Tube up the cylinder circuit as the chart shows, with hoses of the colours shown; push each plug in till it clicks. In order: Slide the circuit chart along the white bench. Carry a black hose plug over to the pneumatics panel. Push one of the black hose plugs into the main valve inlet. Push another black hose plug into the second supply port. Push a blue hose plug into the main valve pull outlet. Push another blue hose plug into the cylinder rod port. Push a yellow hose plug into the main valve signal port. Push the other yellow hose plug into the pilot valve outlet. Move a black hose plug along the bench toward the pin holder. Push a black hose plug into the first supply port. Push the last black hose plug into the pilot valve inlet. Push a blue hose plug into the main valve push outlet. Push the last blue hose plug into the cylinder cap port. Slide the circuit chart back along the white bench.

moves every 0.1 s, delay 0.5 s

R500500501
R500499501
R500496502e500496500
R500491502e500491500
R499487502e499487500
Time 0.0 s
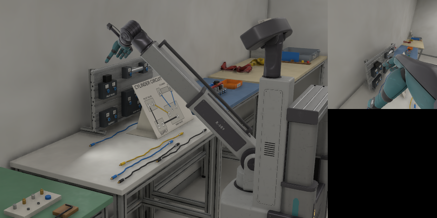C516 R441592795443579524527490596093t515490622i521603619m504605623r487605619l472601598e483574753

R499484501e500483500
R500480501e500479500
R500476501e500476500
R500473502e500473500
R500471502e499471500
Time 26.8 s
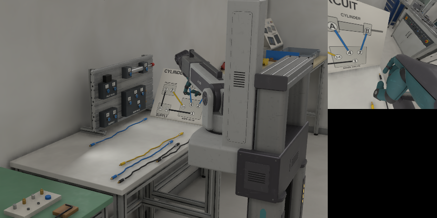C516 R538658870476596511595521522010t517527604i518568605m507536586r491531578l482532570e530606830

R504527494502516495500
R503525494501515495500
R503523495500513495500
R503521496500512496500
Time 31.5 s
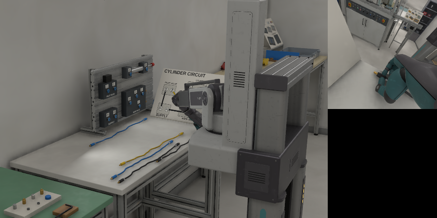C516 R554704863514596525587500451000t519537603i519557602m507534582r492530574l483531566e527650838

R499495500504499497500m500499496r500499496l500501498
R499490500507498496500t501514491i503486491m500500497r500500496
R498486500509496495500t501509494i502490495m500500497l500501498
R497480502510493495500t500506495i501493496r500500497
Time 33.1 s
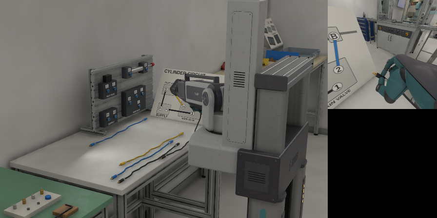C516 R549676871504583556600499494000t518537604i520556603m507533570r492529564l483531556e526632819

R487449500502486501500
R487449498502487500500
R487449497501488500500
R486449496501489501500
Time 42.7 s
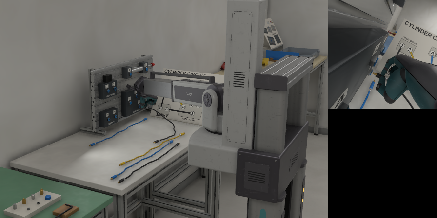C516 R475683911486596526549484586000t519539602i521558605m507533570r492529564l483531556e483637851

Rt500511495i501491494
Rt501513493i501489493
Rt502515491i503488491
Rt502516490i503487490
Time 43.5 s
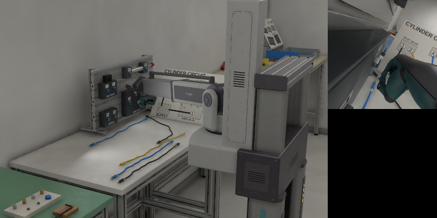C516 R474683911486596526549484586000t518542602i520551601m507533570r492529564l483531556e482637851

R501496464499495500500t499483502i498520504m499504515r499502512l499502514
R488499456498493500500i497517504m499504512
R482501452498493499500t500490502i498508501r500502506
R480502451498493499500t500497500r500501503
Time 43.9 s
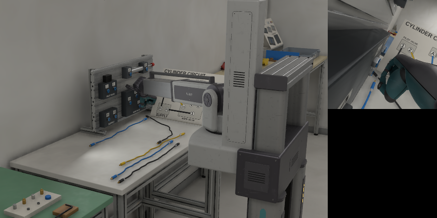C516 R474683911486596526549484586000t517542602i520551601m507532569r492529563l483531556e482637851

R479502452498492500500t501500500
R479502453498492500500
R478502452498492499500
R478502452498493499500
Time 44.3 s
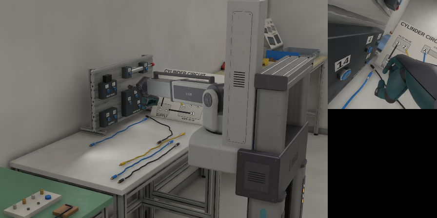C516 R476681896484596524543485589009t517528604i518569605m506535584r492530575l482532568e487635837

R478502452498493500500t500501500
R477502453497492500500
R477502453497492499500
R478502453498493499500
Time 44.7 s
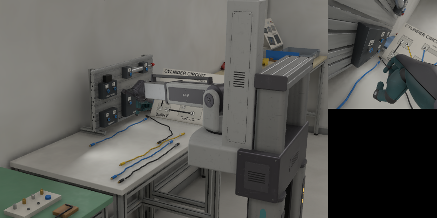C516 R467682875482596520533486594013t517526604i518570605m506536586r492531578l482533570e484634817

R478502452498493499500
R477502453497492499500
R477502453497492499500
R478502453498492499500
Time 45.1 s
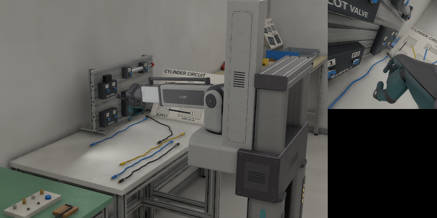C516 R457683853481597516522488597012t518526604i518570605m506536586r492531578l482533570e480634799

R478503452498492499500
R478503453498492499500
R479502453498492499500
R479501452498492499500
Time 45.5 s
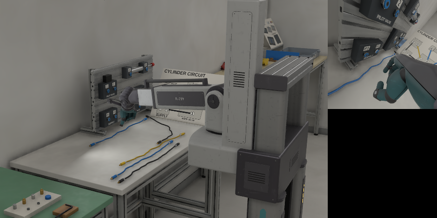C516 R448683832481598511511490599012t518527604i518570605m506536586r492531578l482533570e476634782

R479501452497493499500
R479502452497492500500
R480502451498492500500
R481501451498492499500
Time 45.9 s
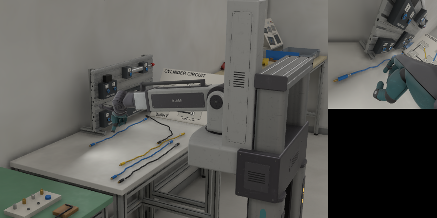C516 R439684810482598508499492600012t518527604i518570605m506536586r492531578l482533570e472634766

R481501451498492499500
R482501451498491500500
R483501451498491500500
R484500451498492500500
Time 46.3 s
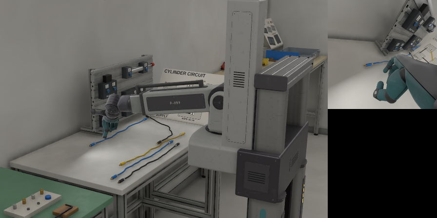C516 R430685789483598503487494599012t518527604i518570605m506536586r492531578l482533570e468633750

R485500450498492500500
R486500450498491501500
R487500449498491501500
R489500450498491501500
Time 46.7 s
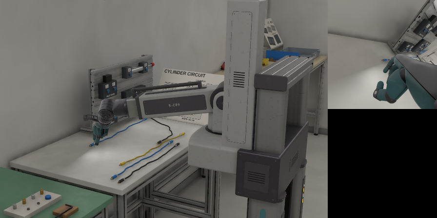C516 R422685766484599500475496597012t518527604i518570605m506536586r492531578l482533570e464633734

R490500449498490501500
R491499449498490501500
R492499448498490501500
R494499449498490502500
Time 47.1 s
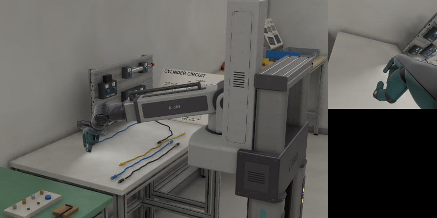C516 R416685744484599497463497593012t518527604i518570605m506536586r492531578l482533570e462633719

R496498449498490502500
R498498450498491502500
R499498451497491502500
R501498454497490502500
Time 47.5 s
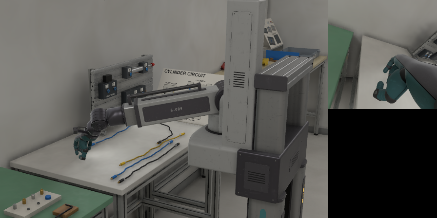C516 R412685721484598493450498587012t518527604i518570605m506536586r492531578l482533570e462633703

R502497458497491502500
R503497462498492502500
R503498468498493502500
R503498477498495502500
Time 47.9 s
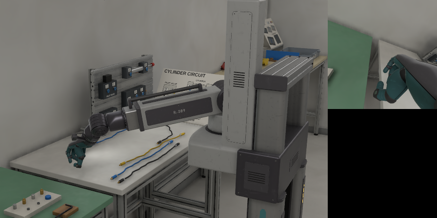C516 R411685697482598489439497579012t518527604i518570605m506536586r492531578l482533570e463633688

R501499489498497501500
hold
hold
hold
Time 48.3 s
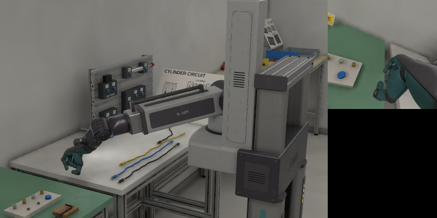C516 R412684678481597484429497570012t518527604i518570605m506536586r492531578l482533570e467632677

hold
hold
R500500502
R500500503
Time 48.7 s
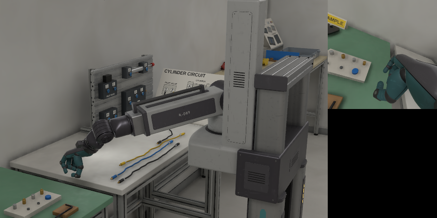C516 R412683671480596482425497566012t518527604i518570605m506536586r492531578l482533570e468632674

hold
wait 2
B500498500
B498493500
B496484500
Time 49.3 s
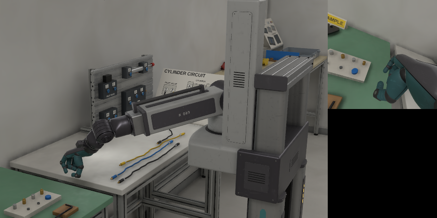C516 R413683672480596481425498566012t518527604i518570605m506536586r492531578l482533570e469632674

B494475500
B493466500
B491458500
B489452500
B488447500
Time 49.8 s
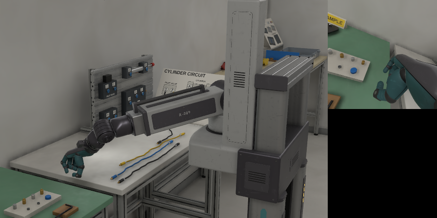C516 R414684673480596481425498566012t518527604i518570605m506536586r492531578l482533570e470632675

B487442500
B486439500
B486437500
B486436501
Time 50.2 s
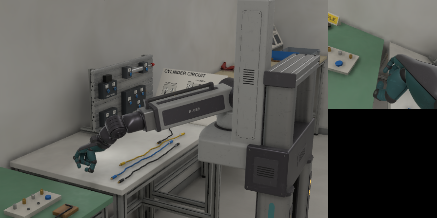C516 R425683686480596481425498566012t518527604i518570605m506536586r492531578l482533570e479632687

B486437501
B486439500
B487443500
B488447500
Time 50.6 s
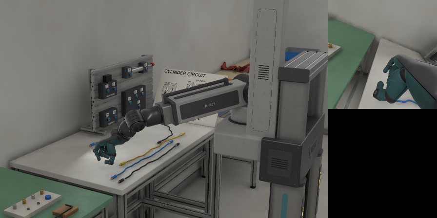C516 R442683707480596481425498566012t518527604i518570605m506536586r492531578l482533570e496632706

B489454500
B491461500
B493468500
B495476500
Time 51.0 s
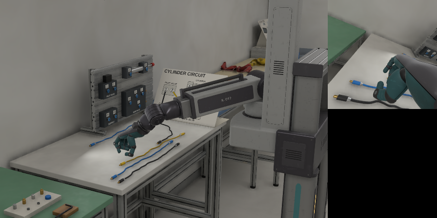C516 R460683728480596481425498566012t518527604i518570605m506536586r492531578l482533570e514632728

B497486500
hold
hold
hold
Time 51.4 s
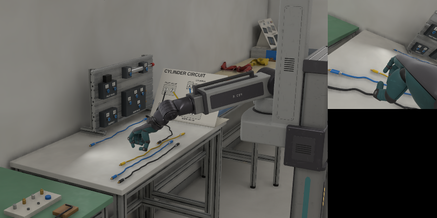C516 R473683743480596481425498566012t518527604i518570605m506536586r492531578l482533570e527632744

hold
R500500500
R496503488500498500500
R492507475499495500500
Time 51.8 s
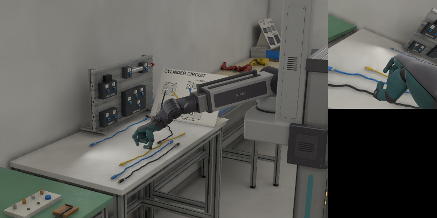C516 R476683747480596481425498566012t518527604i518570605m506536586r492531578l482533570e532632749

R489509465499494499500
R488511460499493499500
R488511459499493500500
R488511461499493500500
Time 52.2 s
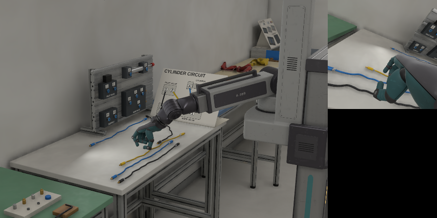C516 R476684746480596481425498566012t518527604i518570605m506536586r492531578l482533570e532632749

R489510465499494499500
R490509468499495500500
R492507472499495500500
R493506476499495500500
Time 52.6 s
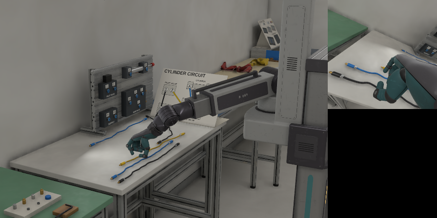C516 R471688729483596479419499559012t518527604i518570605m506536586r492531578l482533570e527636739

R494505481499496500500
R495504485
R497502492499499500500
hold
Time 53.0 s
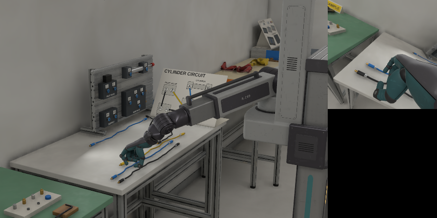C516 R466693713485596477414499551012t518527604i518570605m506536586r492531578l482533570e521640727

hold
hold
hold
hold
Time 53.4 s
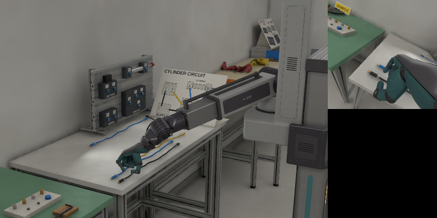C516 R464695705487596476412500547012t518527604i518570605m506536586r492531578l482533570e518642720

hold
R491507498
R484514496
R485517496501501499500
R490516498
R495513499
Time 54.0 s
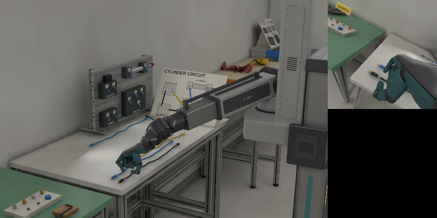C516 R464695705487596475412500547012t518527604i518570605m506536586r492531578l482533570e518642720

R498510501
R500506501
Rt500501500
Rt500508498i501493498m500499498r500499497l501499498
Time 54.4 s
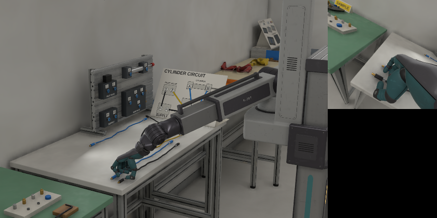C516 R459701703487596476412500548012t518527604i518570605m506536586r492531578l482533570e513647718

Rt501514495i502487494m501498496r500499496l501499496
Rt501516494i502485493r500499496l502499496
Rt501512496i502489495m500498496r500499496l502499496
R499502502t500508498i501494500m500498496r500499496l502500496
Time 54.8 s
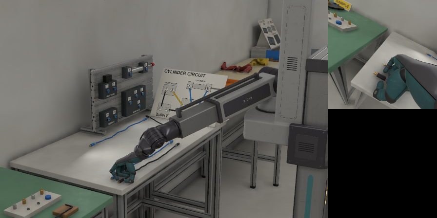C516 R458704702487596476412500548011t518527603i518570604m506536586r492531578l482533570e511650717

Rt500508497m500499496r500499496l501499496
Rt500510496i501494499m500499496r500499496l501499496
Rt500512495i501492498m500499496r500499496l500499496
Rt500513494i501491497m500499496r500499496
